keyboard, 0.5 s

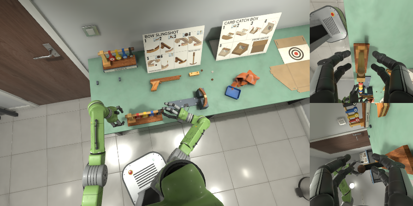R 69 1065 276, -93 5 38, -2 98 -18, 50, tips 18 -33 146, 18 33 147, -18 33 147, -18 -33 147. L -217 1050 213, 25 97 4, -17 0 99, 51, tips 19 34 147, 18 -34 147, -18 -34 147, -18 34 147. Base. Camera 2052, 0 96 28, 100 0 0

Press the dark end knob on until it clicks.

R> d52 r2 w3 x1 L> a44 r13 s8 x1
